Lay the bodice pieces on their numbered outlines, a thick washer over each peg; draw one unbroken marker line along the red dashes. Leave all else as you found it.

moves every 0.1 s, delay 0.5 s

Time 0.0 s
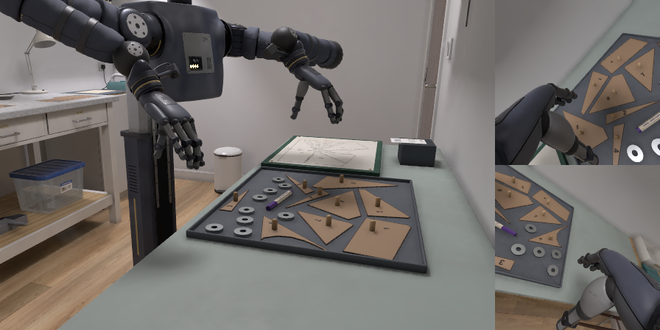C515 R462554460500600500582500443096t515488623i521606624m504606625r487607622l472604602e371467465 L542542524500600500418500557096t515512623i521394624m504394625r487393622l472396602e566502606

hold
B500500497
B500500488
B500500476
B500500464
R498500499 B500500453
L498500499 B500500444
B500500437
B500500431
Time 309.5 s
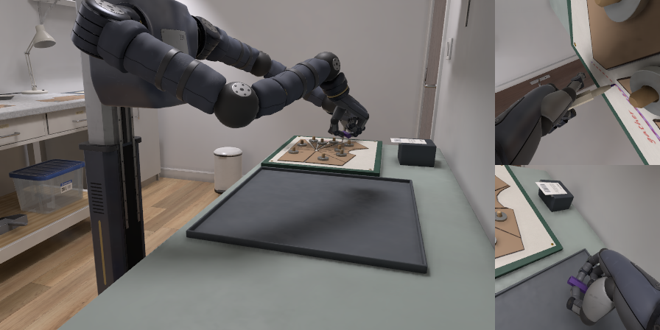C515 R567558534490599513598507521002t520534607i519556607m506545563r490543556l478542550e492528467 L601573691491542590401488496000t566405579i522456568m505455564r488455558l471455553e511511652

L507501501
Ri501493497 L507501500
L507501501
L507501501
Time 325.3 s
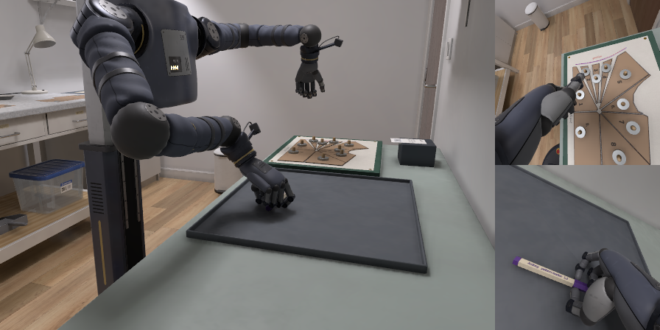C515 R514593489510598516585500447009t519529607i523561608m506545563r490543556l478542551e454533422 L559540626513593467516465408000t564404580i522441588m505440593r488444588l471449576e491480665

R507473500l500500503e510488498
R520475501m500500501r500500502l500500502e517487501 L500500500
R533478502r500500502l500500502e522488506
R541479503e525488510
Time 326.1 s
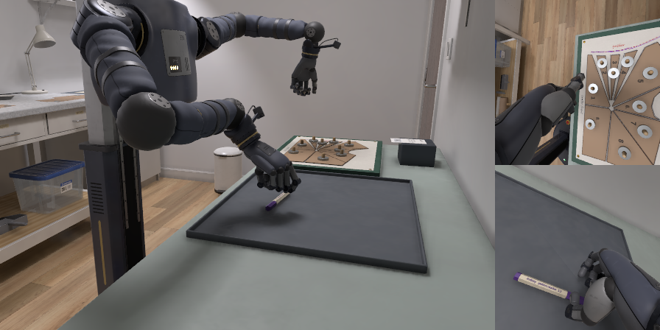C515 R520580489510598516585500447016t517525607i518569608m506544574r490541564l478540558e460527422 L556538633508589455533455417000t564404580i522441588m505440593r488444588l471449576e488475666

hold
hold
hold
hold
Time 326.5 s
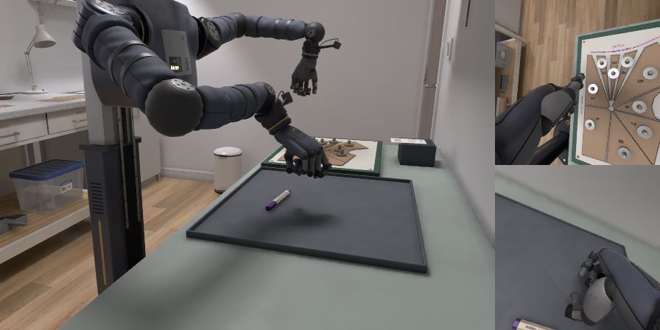C515 R537572490509598516585501447016t517525607i518569608m506544574r490541566l478539560e469523426 L557538633508589455533455417000t564404580i522441588m505440593r488444588l471449576e488475666

hold
hold
hold
hold
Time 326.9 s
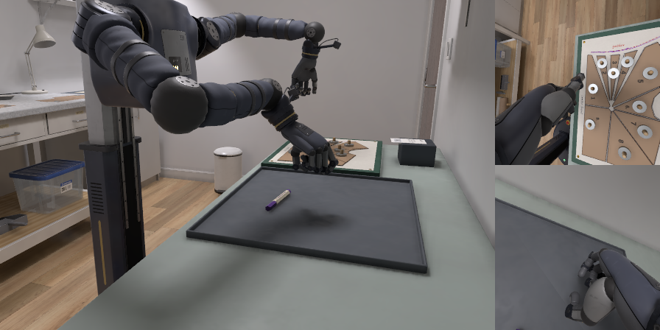C515 R538571490510598516585500447016t517525607i518569608m506544574r490541566l478539560e469523426 L557538633508589455533455417000t564404580i522441588m505440593r488444588l471449576e488475666

hold
hold
hold
R500500500
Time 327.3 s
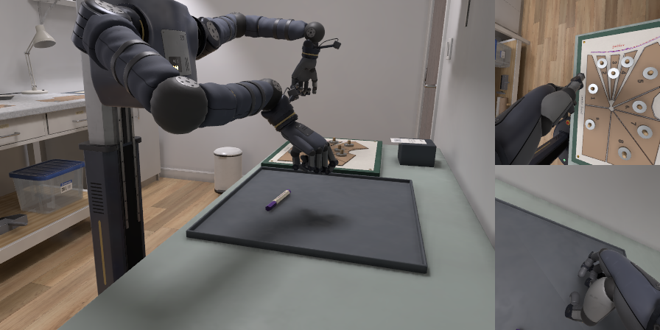C515 R538571490510598516585500447016t517525607i518569608m506544574r490541566l478539560e469523426 L557538633508589455533455417000t564404580i522441588m505440593r488444588l471449576e488475666

hold
hold
hold
hold
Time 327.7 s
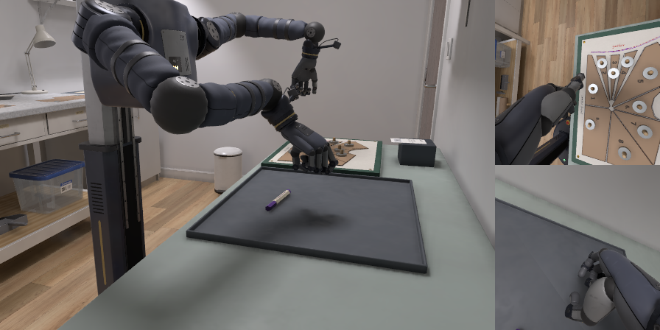C515 R538571490510598516585500447016t517525607i518569608m506544574r490541566l478539560e469523426 L557538633508589455533455417000t564404580i522441588m505440593r488444588l471449576e488475666

done
